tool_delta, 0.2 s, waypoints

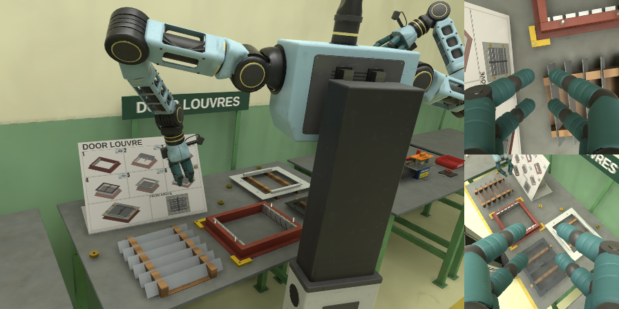R 503 69 1259, -76 65 0, 1 1 100, 30, tips 19 -23 131, 19 23 131, -19 23 131, -19 -23 131. L -115 486 1042, 20 97 15, 43 5 -90, 13, tips 19 15 131, 19 -15 131, -19 -15 131, -19 15 131. Base. Camera 685, 3 35 94, 100 -9 0

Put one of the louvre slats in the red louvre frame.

R499499500500500500501t500500500i500501501m500501501r500499501 L469510512491494495501t500501500i500500501m500500501r500500501 B500500499
